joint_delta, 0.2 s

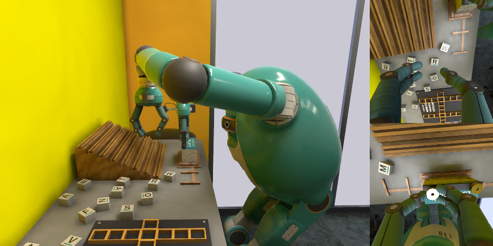R joints 122 46 -75 127 103 -86 -159, 327 -19 111, -1 0 -100, -7 -100 0, 16, tips 0 -17 145, 12 16 146, -12 16 146. L joints 120 65 -68 112 -73 98 -117, 445 131 182, 0 0 -100, -98 22 1, 35, tips 0 26 146, 12 -26 147, -12 -26 147. Torso joints 386. Base. Camera 378 946 414, -5 -97 -24, -100 6 -1

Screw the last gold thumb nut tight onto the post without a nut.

R494498495502490503502485t500508497i500494498m500494498 L500500500500500500500501t500500500i500499500m500500500 B500500500
